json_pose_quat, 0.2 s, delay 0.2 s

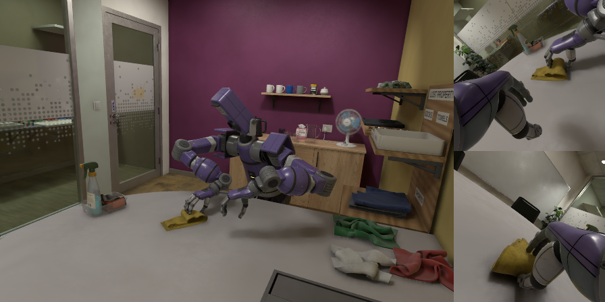R 514 19 31, 49 -7 -87, 86 -14 50, 47, tips 15 19 124, 21 79 125, 4 81 125, -12 82 122. L 518 253 114, 10 -15 -98, -54 83 -18, 47, tips 15 -16 125, 21 -78 126, 4 -78 126, -12 -79 121. Base. Camera 1330 910 617, -74 -64 -22, -66 75 4
{"right": {"position": [0.514, 0.019, 0.031], "rotation": [0.194, 0.735, 0.628, 0.168], "gripper": 0.047, "thumb": [0.015, 0.019, 0.124], "index": [0.021, 0.079, 0.125], "middle": [0.004, 0.081, 0.125], "ring": [-0.012, 0.082, 0.122]}, "left": {"position": [0.518, 0.253, 0.114], "rotation": [0.026, -0.283, 0.955, -0.085], "gripper": 0.047, "thumb": [0.015, -0.016, 0.125], "index": [0.021, -0.078, 0.126], "middle": [0.004, -0.078, 0.126], "ring": [-0.012, -0.079, 0.121]}, "base": [0.000, 0.000, 0.000]}

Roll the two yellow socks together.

{"right": {"position": [0.518, 0.018, 0.028], "rotation": [0.198, 0.734, 0.628, 0.167], "gripper": 0.045, "index": [0.021, 0.077, 0.125], "middle": [0.004, 0.078, 0.125], "ring": [-0.012, 0.074, 0.122]}, "left": {"rotation": [0.026, -0.282, 0.955, -0.085], "gripper": 0.046, "index": [0.021, -0.077, 0.125], "middle": [0.004, -0.078, 0.125]}}
